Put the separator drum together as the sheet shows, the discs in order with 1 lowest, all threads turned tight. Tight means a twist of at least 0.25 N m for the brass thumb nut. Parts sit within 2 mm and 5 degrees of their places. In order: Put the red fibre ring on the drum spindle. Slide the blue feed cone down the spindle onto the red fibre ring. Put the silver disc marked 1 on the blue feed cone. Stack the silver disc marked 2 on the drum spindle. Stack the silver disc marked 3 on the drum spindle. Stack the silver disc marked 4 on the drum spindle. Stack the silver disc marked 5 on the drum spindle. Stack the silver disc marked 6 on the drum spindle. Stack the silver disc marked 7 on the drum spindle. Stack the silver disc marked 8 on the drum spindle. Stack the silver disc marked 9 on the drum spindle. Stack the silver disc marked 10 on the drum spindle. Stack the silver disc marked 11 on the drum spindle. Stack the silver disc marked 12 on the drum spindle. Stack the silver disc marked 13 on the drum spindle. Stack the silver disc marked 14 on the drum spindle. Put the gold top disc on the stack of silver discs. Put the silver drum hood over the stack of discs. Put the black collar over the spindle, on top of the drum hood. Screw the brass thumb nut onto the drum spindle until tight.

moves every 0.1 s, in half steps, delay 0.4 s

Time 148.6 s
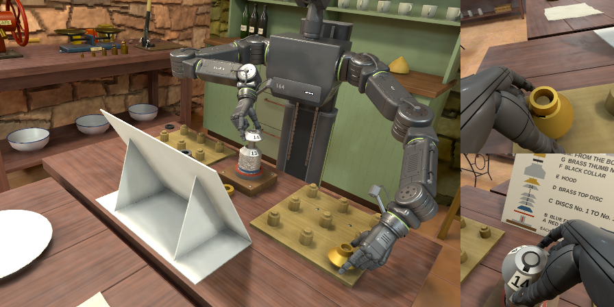C527 R524605492539585465433500426045t513500605i513577605m506537553r491535547l482535542e463569571 L578636398454585526548500588058t512509603i513412604m505464562r491467556l482467550e635577473

R500524502
hold
hold
hold
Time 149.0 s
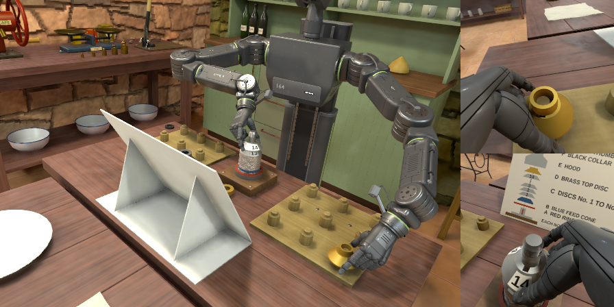C527 R524613492539585465433500426045t513500605i513577605m506537553r491535547l482535542e463571572 L578636398454585526548500588058t512509603i513412604m505464562r491467556l482467550e635577473

hold
R498500502t501509501i500491501r500501500 L497496505t500493501i500503501
R498502502t500503500i500497500 L493496505t500491501i500508501
Rt500499500i500501500r500499500 Lt500492501i500512501
Rt500499500i500501500r500499500 Lt500494500i500510500
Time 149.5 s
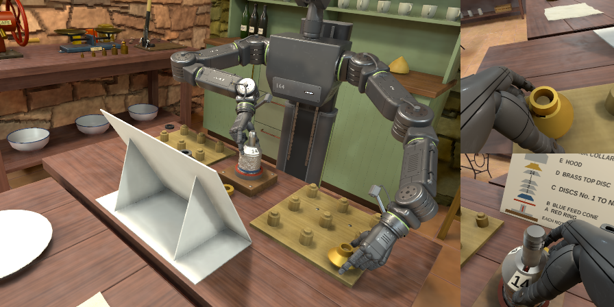C527 R524614492539585465433500426045t513500605i513577605m506537553r491535547l482535542e463572572 L578636398454585526548500588058t512509603i513412604m505464562r491467556l482467550e635577473

Rt500498500i500502500 Lt500499500i500499500
R499498504t500498500i500502500 Lt501492501i500503501r500500499l500500499
R492494511t500495499i500507499m500500501r500500501l500500501 Lt501486501i501510501m500500498r500500498l501500498
R483488519t500494499i500507499m500499505r500499503l500499503 L499496504t501482501i501515501m500500497r500500497
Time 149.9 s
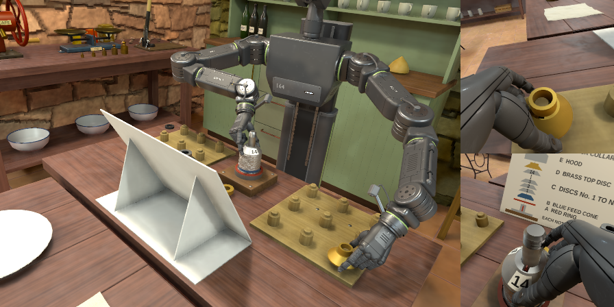C527 R524615492539585465433500426048t513498605i512579605m506537553r492535547l482535542e463572572 L577636398454585526548500588045t512501604i513422605m505464562r491467556l482467550e635577473

R472474529t500496499m500499506l500498505 L499486504l501499498
R461464534t500498500m500499506r500499506l500499503 L499472504t501483500i500515500m500500497r500500498l501500498
R445462535t500499500m500500505 L499450504r500500498l501500498
R426470530500498500500l501500501e470466580 L499430506t502484500m500500497r500500498l500500498
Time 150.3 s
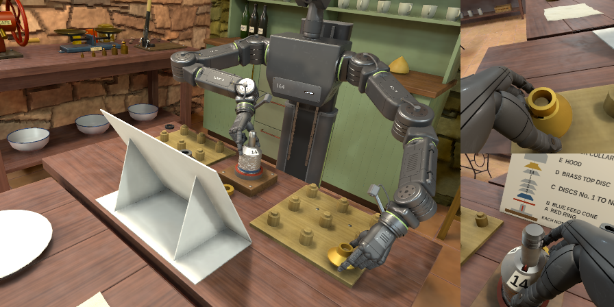C527 R523614493539585465433500426055t513493604i512586605m506537555r492535548l482535544e462572573 L577636399453585526548500588044t512499605i513422606m505464560r491467554l482467549e635577473

R403480515500496500500r500500502e474466583 L489418522500496500500r500500498l500500498
R386488497500494500500l500500501 L478416544500494500500
R376492483l500500501 L461420575500492500500t501485500m500500498r500499498l500499498e569428514
R372494473498496500500l500500501 L449426601500490502500
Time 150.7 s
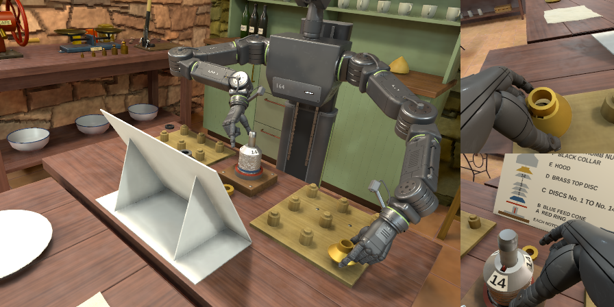C527 R514609498539585465433500425058t513491604i512587604m506536562r492534554l482533547e458568582 L577629399454585526548500588043t512499605i512422605m505464556r492467551l482467546e638573473

R370496468498496500500l500500501 L437434619500490502500
R371498465498496500500l500500501 L433440628502490502500t500484500i502516501m500499498r500499498l500499499e537422517
R377496466498496500500l500500501 L431444632502492502500e520430511
R390496468498496500500 L429448632502492502500
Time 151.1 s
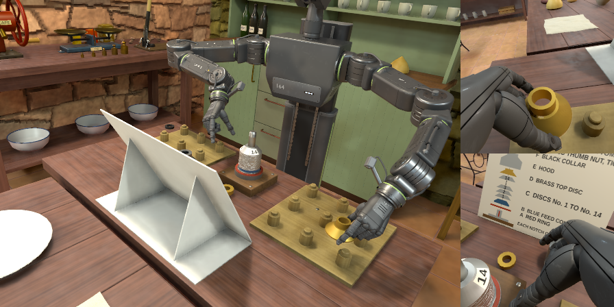C527 R498608496540585466435500424058t513491604i512587604m506536562r492533555l482533548e456563594 L572618407453585523544500590043t513499605i512422605m505464555r492466549l482466544e648562475

R407496476498496500500 L430452634500492502500
R427496483 L430454634500490502500
R452498491l501500501 L429456632500490502500
R475498496 L427456631500490502500
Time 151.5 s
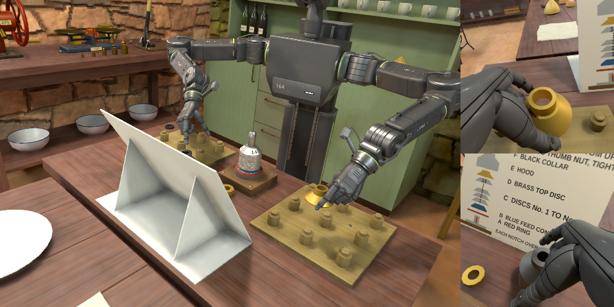C527 R478608491542585467438500422058t513491604i512587604m506536562r492533555l482533549e455561597 L562609427452585521539500592044t512499605i513422606m505463553r492465547l482465543e654551477

L427458631500490502500e451486481
R498498500 L429460632500490500500e436480478
L429464632500490500500e425474475
L429466632500490502500e407472476
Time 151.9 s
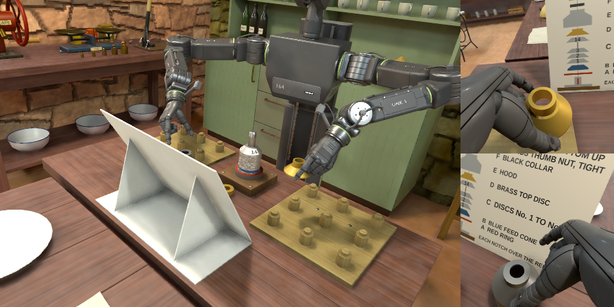C527 R469607489542585467439500421058t513491604i512587604m506536562r492533555l482533550e455561596 L550603447450585518534500594044t512499605i513422606m505463553r492465547l482465543e653549477

L429470632500490502500
L429476632500492502500
L436488621500492500500t502485500r500499499
L447502603500492500500e378478497
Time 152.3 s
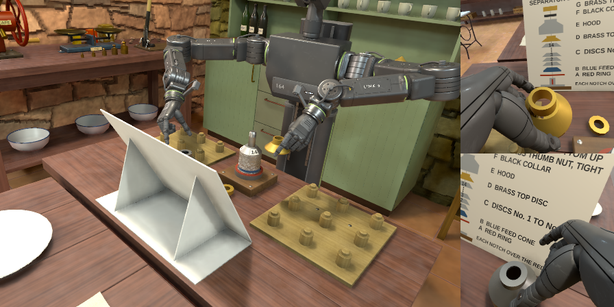C527 R468607488542585467438500421058t513491604i512587604m506536562r492533555l482533550e455561596 L539597468449585515529500596044t512499605i513422606m505463553r492465547l482465543e642545474

L466522570e407480502
L482534539e443492501
L494532515e472502500
hold
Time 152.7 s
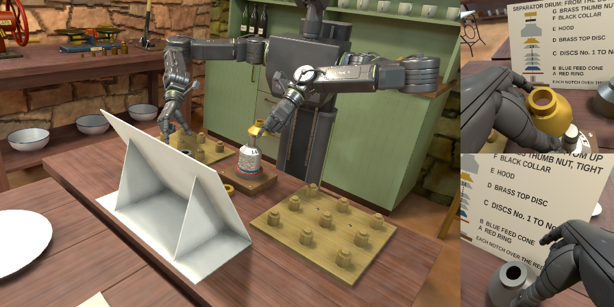C527 R468607488542585467438500421058t513491604i512587604m506536562r492533555l482533550e455561596 L528595488449585512523500597044t512499605i513422606m505463553r492464547l482465543e623542471

hold
hold
hold
hold
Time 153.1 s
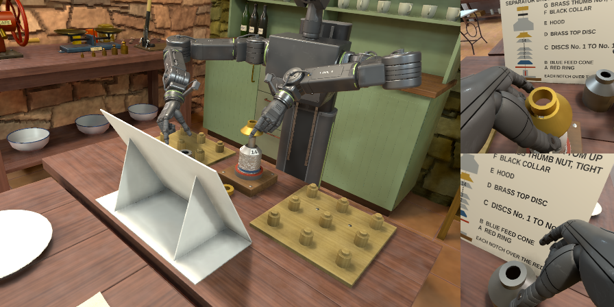C527 R468607488542585467438500421058t513491604i512587604m506536562r492533555l482533550e455561596 L526600491448585512523500597044t512499605i513422606m505463553r492464547l482465543e616541471

hold
L504498501
R506498499 L506500499
L506500497
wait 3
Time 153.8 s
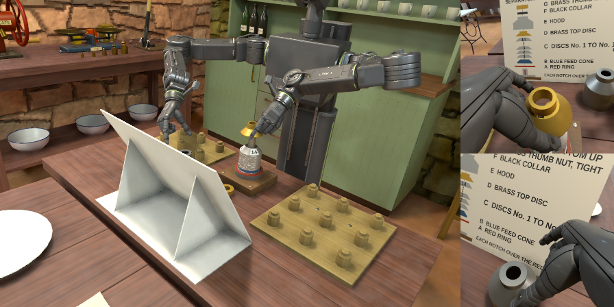C527 R468607488542585467438500421058t513491604i512587604m506536562r492533555l482533550e455561596 L526600491448585512523500597044t512499605i513422606m505463553r492464547l482465543e616541471

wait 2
Lt503484500i500516500
hold
L502500502
L505504503500498500500
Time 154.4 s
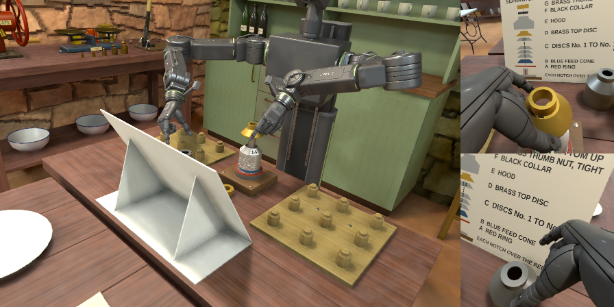C527 R469607488542585467438500421058t513491604i512587604m506536562r492533555l482533550e455561596 L526600491448585512523500597044t512499605i513422606m505463553r492464547l482465543e616541471

L505508503t500484500i501515501
L505512503
L505516503
L505522503
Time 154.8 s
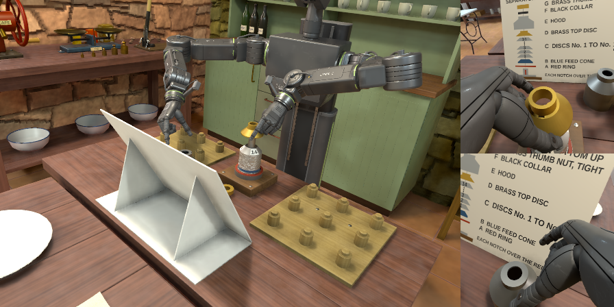C527 R469607488542585467438500421058t513491604i512587604m506536562r492533555l482533550e455561596 L526600491448585512523500597044t514499605i512422606m505463553r492464547l482465543e616542471

L504528501
L502534502t500485500
L502538502
L502540502e490524498
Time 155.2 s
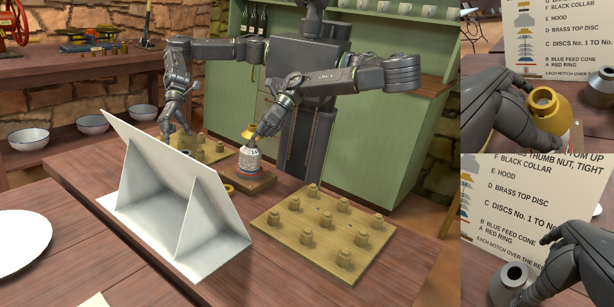C527 R469607488542585467438500421058t513491604i512587604m506536562r492533555l482533550e455561596 L527603491448585512522500598044t514499605i513422606m505463553r492464547l482465543e616543471

L502538502e491522497
L502532502e495518497
L502524502e494516499
L504516501
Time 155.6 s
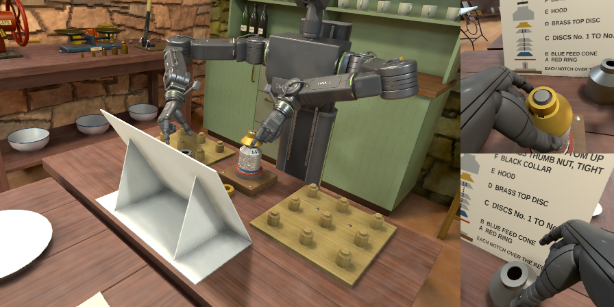C527 R469607488542585467438500421058t513491604i512587604m506536562r492533555l482533550e455561596 L527609491448585512522500598044t513499605i513422606m505463553r492464547l482465543e614548470

Lt499485500
hold
hold
hold
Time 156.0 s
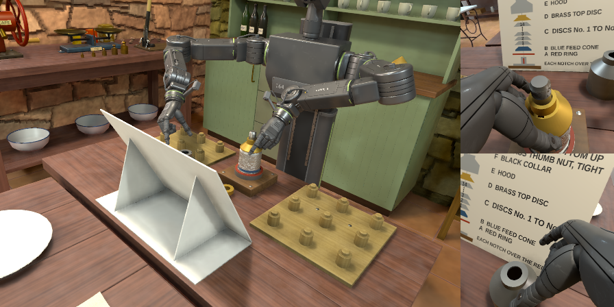C527 R469607488542585467438500421058t513491604i512587604m506536562r492533555l482533550e455561596 L527613491448585512522500598044t513499605i513422606m505463553r492464547l482465543e613550470

hold
hold
hold
hold
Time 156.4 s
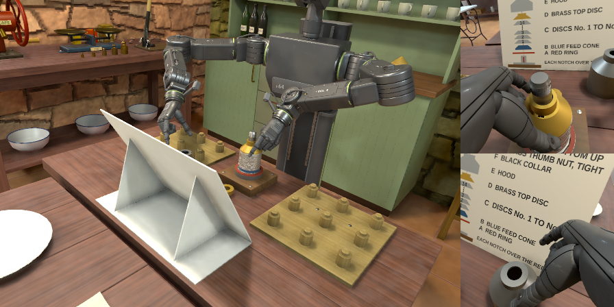C527 R469607488542585467438500421058t513491604i512587604m506536562r492533555l482533550e455561596 L527614491448585512522500598044t512499605i513421606m505463553r492464547l482465543e613550470

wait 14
Lt502485500i501517500
hold
hold
hold
hold
R513510494500498500500t500507501i500492501
R522524486t500513501
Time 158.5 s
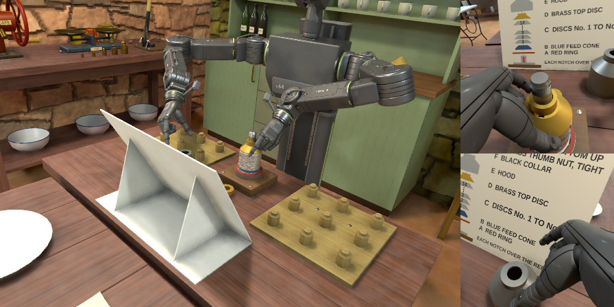C527 R469607488542585467438500421058t513491604i512587604m506536562r492533555l482533550e455561596 L527614491448585512522500598044t513499605i513422606m505463553r492464547l482465543e613550470

R531540481i500493501e505512467
R531548479t500503500i500495500
R526548484t500500499i500497500 Lt499485500i500516501
R515544494t500504500i500495500l500500499
R508530499t500501500i500499500l500499500
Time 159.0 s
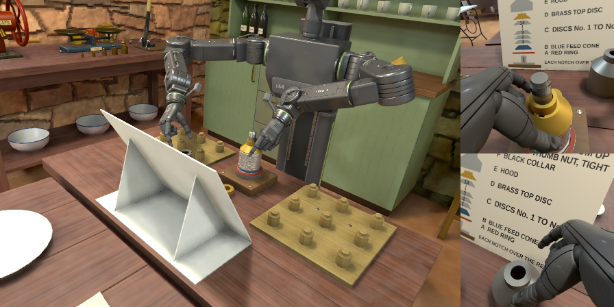C527 R472611486542585468439500421042t513503605i512579605m506536562r492533555l482533550e456562593 L527614491448585512522500598044t513499605i513422606m505463553r492464547l482465543e613550470

Rt500503500i500497500
Rt500508500i501491500m500500499r500501499l500500499
Rt500501500i500498500m499500500r500501500l500501500
Rt500498500i500503500r500500501l500500501
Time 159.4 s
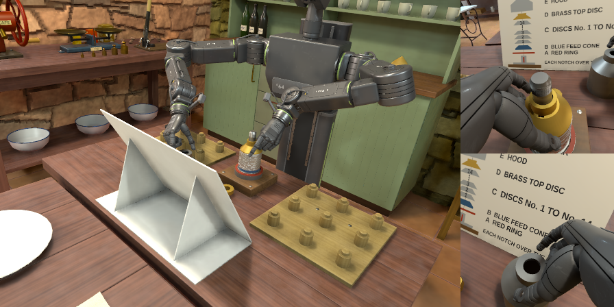C527 R474618484542585468439500421039t513504605i512575605m506536562r492533555l482533550e456565590 L527614491448585512522500598044t512498605i512421606m505463553r492464547l482465543e613550470

Rm500500501l500500501
Rt500501500i500497500 Lt500489500i501513501
R502500500t500508500i500489500 L502500502t500496500i500504500
Rt500511500i500489500 Lt500501500i500499500
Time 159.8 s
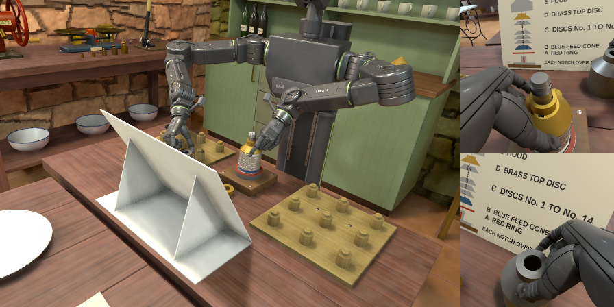C527 R474618484542585468439500421035t513507605i513572606m505536562r492534555l482533550e456565590 L527614491448585512522500598044t512498605i512421606m505463553r492464547l482465543e613550470

Rt500511500i500496500 Lt500501500i500499500
Rt500499500i500498500 Lt500502500i500499500
Rt500505499i501490498m500500498r500500498l500500499 Lt500502500i500498500
Rt501513497i502482496m500500497l501500498 Lt500507500i500495499m500500502r500501501l500500501
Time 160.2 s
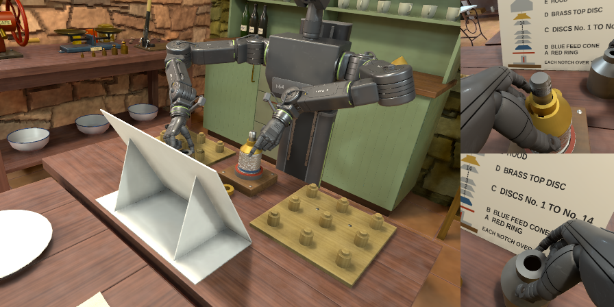C527 R474619484542585467439500421027t513511605i513565606m505536562r492534556l482533550e456565590 L527614491448585512522500598045t512499604i512420605m505463553r492464547l482465543e613551470

Rt501519496i502480495r500500497 L512496498t500507500i500494499m500501505r500502503l500501503
R502496502i502482496m500500497l501500498 L526490496t501506499m500500505r500501505
R502486502t501522495i502479495m500500497r500500498l500500498 L539474492m500500505l501501504
R504470501r500500498l500500498 L551462488500504500500m500500505r500500502l501501503
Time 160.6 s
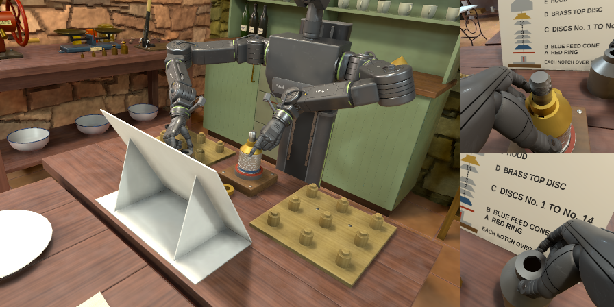C527 R474619484542585468439500421024t513513604i513562605m505536560r492534554l482533549e456565590 L527614491448585512522500598053t512505605i512416605m505463554r492465547l482465543e613551470

R510444502500494502500t502522495m500500497r500500498l500500498 L565462474500516500500r500500502l501501503e606468508
R523418505500486502500 L577468460500530500500e644472518
R541394506500482500500m500500497r500500498l500500498 L589478436500542500500m500500501r500500502
R560380509502478500500 L594482415502548500500r500500502l500500501e676504550
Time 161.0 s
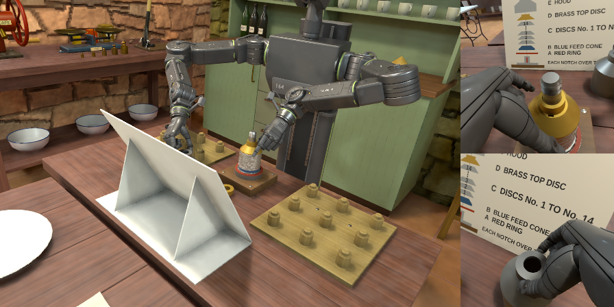C527 R474617484542585468439500421023t512514604i512562605m505536557r492534552l482533547e456565590 L533610490448585512523500597059t513509604i512412604m505463561r492466552l482467548e620549470

R575374511500476500500 L593486397500550502500e661516558
R587374513500476500500i504478494m500501499r500501498l500501499 L590486389500552502500e628522557
R596380516500476500500 L582486390499552504500r500500501e590520547
R602386517500476500500 L571484396499552504500e558524532
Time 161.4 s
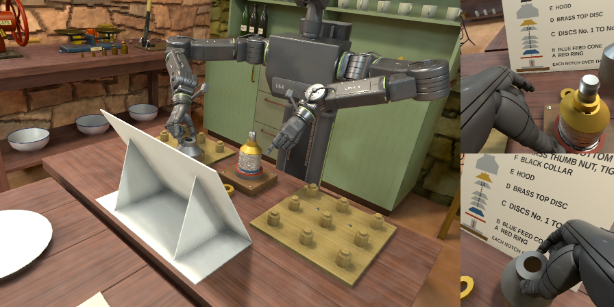C527 R480601485545585472447500415023t512514604i512562605m505536554r492533550l482533545e456558591 L546607480454585524543498590059t513509604i512412604m505463562r492466554l482467550e644546474

R608394518500476500500 L559484410497550507500e529528516
R616402518500476498500r499501499l500501499 L548486432497548507500
R625416521502476498500 L532490459499536506500
R629430523500476500500e519456455 L515492481499524504500
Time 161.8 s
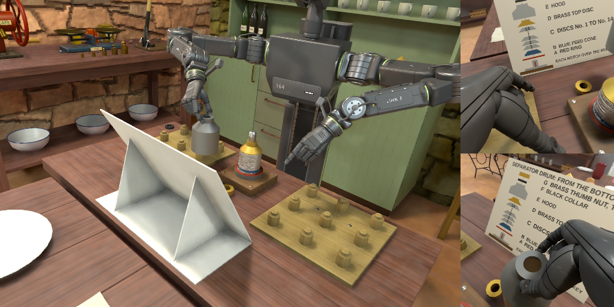C527 R493585487547585477456500410023t512514604i513562606m505537553r492534548l482534544e456551590 L558606465461585535564497577059t513509604i512412604m505463562r492466555l482467550e662549482

R619462522500476500500e519468455
R600494519500478500500e516486459
R567526512500484498500e508504472 L501498504
R536544509
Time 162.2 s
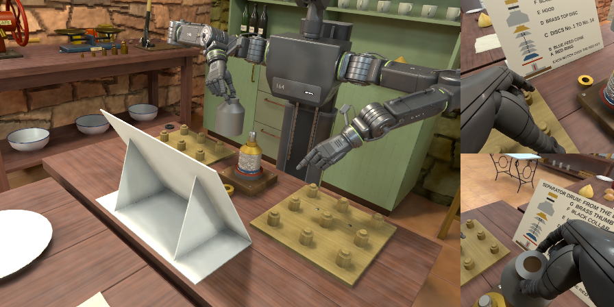C527 R514570490550585484470500405023t512514604i513562606m505537553r491535547l482535543e458544584 L564605455467584542579500561059t513509604i512412604m505463562r492466555l482467550e663553483

R513538506
Rt504521495r500501500
R501508504
hold
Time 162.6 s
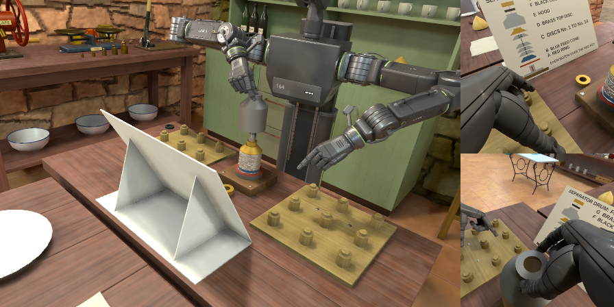C527 R524573491551585488477500403023t512514604i513562606m505537553r491535547l482535543e460543579 L564604455468584543580500560059t513509604i512412604m505463562r492466555l482467550e663553483

hold
hold
hold
hold
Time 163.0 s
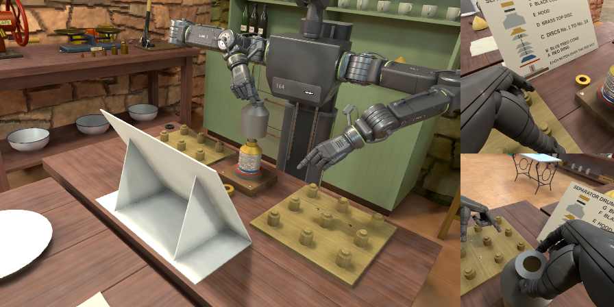C527 R525576492552585488478500402023t514514604i513562606m505537553r491536547l482535543e460544579 L564604456468584543580500560059t513509604i512412604m505463562r492466555l482467550e663553483

L499498504
R497496505
L497498505
L499498504
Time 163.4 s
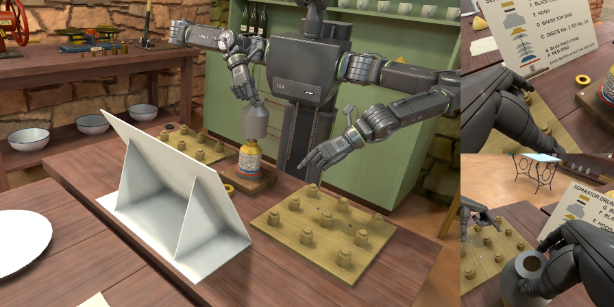C527 R525576492552585488478500402023t514514604i513562606m505537553r491536547l482535543e460544579 L564604456468584543580500560059t513509604i512412604m505463562r492466555l482467550e663553483

hold
R500498502
hold
hold
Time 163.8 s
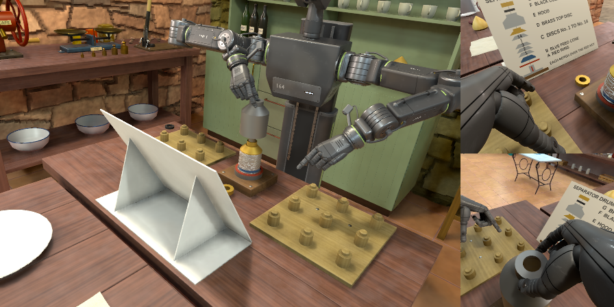C527 R525576492552585488478500402023t514514604i513562606m505537553r491536547l482535543e460544579 L564604456468584543580500560059t513509604i512412604m505463562r492466555l482467550e663553483

R500524502
R500548502
R500568502
R500574502
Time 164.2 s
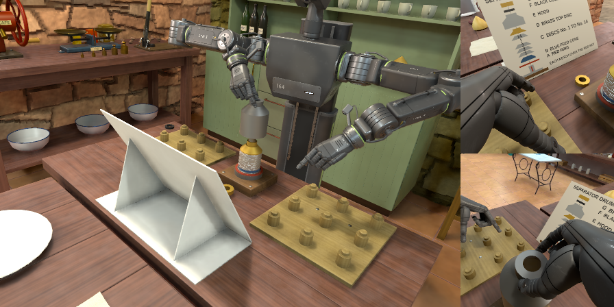C527 R525576492552585488478500402023t514514604i513562606m505537553r491536547l482535543e460544579 L564604456468584543580500560059t513509604i512412604m505463562r492466555l482467550e663553483

R501572504
R501568504
R501560504
R501552504e501522496
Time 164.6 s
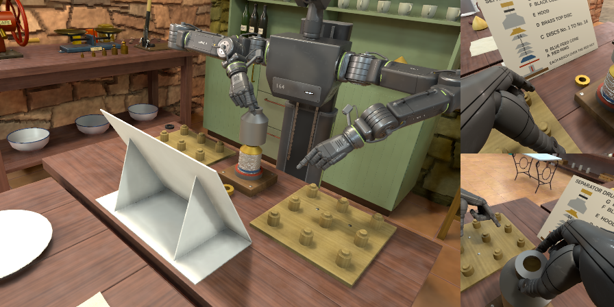C527 R525584491552585488478500402023t514514604i513562606m505537553r491536547l482535543e459549579 L564604456468584543580500560059t513509604i512412604m505463562r492466555l482467550e663553483

R500534502e501514496 Le498498498
hold
hold
hold
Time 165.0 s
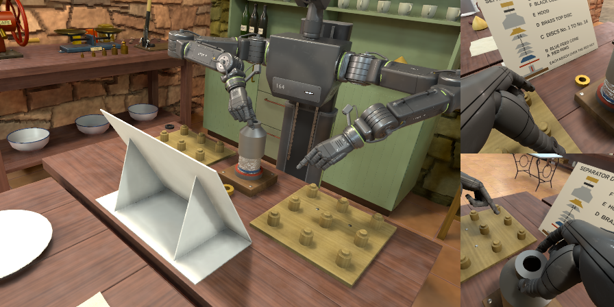C527 R525595492552585488478500402023t514514604i513562606m505537553r491536547l482535543e459554578 L564604456468584543580500560059t513509604i512412604m505463562r492466555l482467550e663553483

hold
hold
R499500504
R499504504
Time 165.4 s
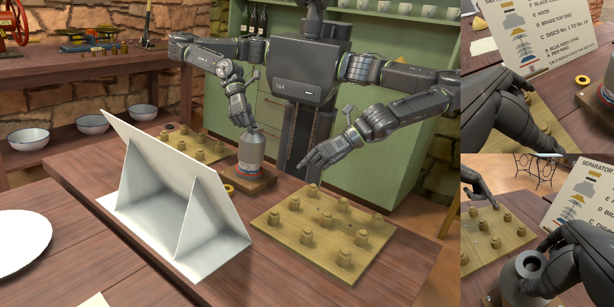C527 R525597491552585488478500402023t514514604i513562606m505537553r491536547l482535543e459555578 L564604456468584543580500560059t513509604i512412604m505463562r492466555l482467550e663552483

R499510504
R501514504
R498520502
R498524502
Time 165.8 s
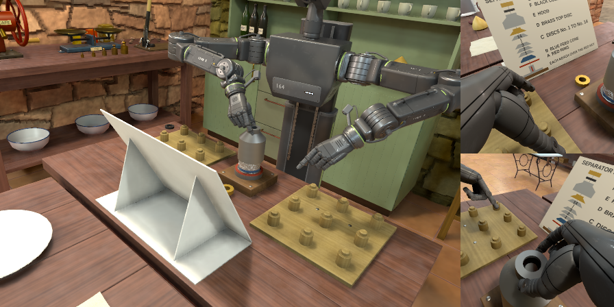C527 R525598492552585488478500402023t514514604i513562606m505537553r491536547l482535543e459555578 L564604456468584543580500560059t513509604i512412604m505463562r492466555l482467550e663552483

R498526502
R501526504t501521496
R501524504
R501520504
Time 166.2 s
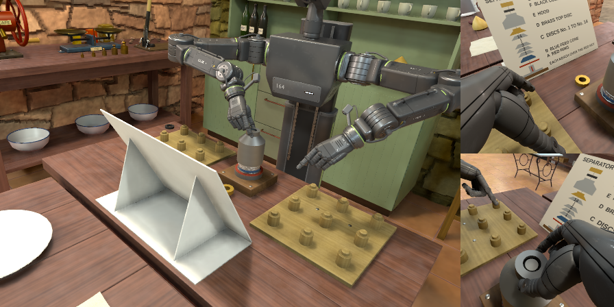C527 R525601491552585488478500402023t514514604i513562606m505537553r491536547l482535543e459557578 L564604456468584543580500560059t513509604i512412604m505463562r492466555l482467550e663552483

hold
R499506504
hold
hold
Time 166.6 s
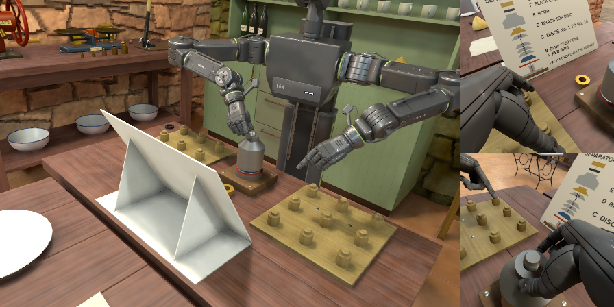C527 R525605492552585488478500402023t514514605i513562606m505537553r491536547l482535543e459560578 L564604456468584543580500560059t513509604i512412604m505463562r492466555l482467550e663552483

hold
R500500502t501516497i501483496
R500502502t500505499i500494499
Rt500499500i500501500
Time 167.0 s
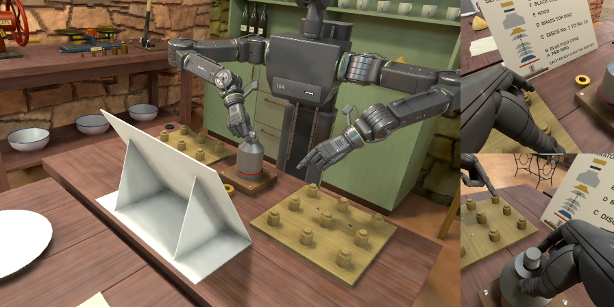C527 R525606492552585488478500402023t513514605i513563606m505537553r491536547l482535543e459560578 L564604456468584543580500560059t513509604i512412604m505463562r492466555l482467550e663552483

Rt500499500i501501500
Rt501499500i501502500
R497498505t500498500i500502500
R489494506t500495500i500505500m500500501r500499501l500500501
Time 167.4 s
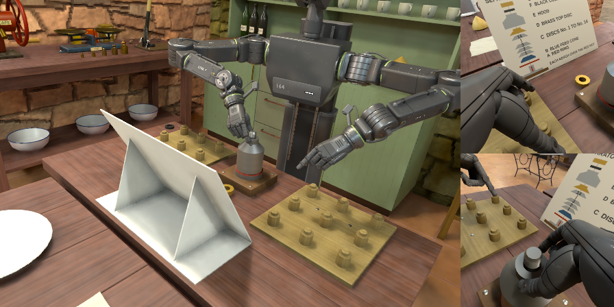C527 R525606492552585488478500402026t513512605i513564606m505537553r491536547l482535543e459561578 L564604456468584543580500560059t513509604i512412604m505463562r492466555l482467550e663552483

R477488508t500491500i500509500m500499505r500499504l500500502
R463474510t500493500i500508500m500499506r500499503l501498504
R452464516m500499506r500499506l500499503
R438468532500500502500t499499500m500500504l501498503e484470555 Le498502498
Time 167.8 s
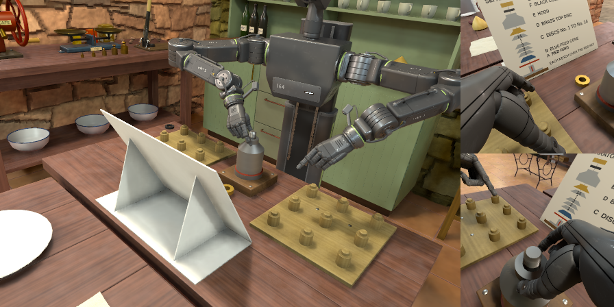C527 R524606492552585488478500402031t513509605i513568606m505537554r491535548l481535543e459561578 L564604456468584543580500560059t513509604i512412604m505463562r492466555l482467550e663552483

R427482550501500504500m500500503l501499503
R417502576501500506500r500500502
R409516595503500508500t500501500
R406524610503500508500l500500501
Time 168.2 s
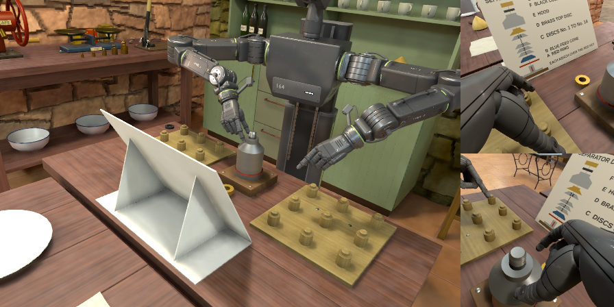C527 R517602494551585488478500402039t513503605i513575606m505536560r491534553l482533547e457557584 L564604456468584543580500560059t513509604i512412604m505463562r492466555l482467550e663553483

R407530618503500508500
R410532621503498508500
R412534623503498508500
R414534623503498508500
